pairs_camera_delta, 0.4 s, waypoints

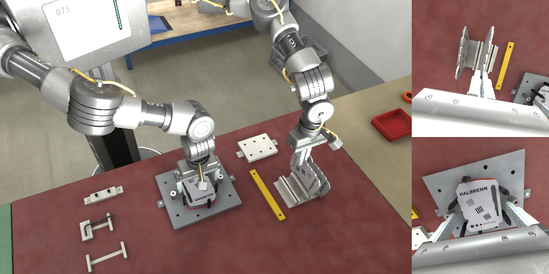R -27 143 961, -2 61 79, -92 29 -25, 110. L 294 71 933, 3 74 67, -92 28 -27, 4. Camera 911, 2 -61 -79

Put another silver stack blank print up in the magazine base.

R: position x=+2 y=-58 z=-74 | L: position x=-90 y=-6 z=-10 rotation rx=-12.7 ry=-19.4 rz=+13.5 grip=-4
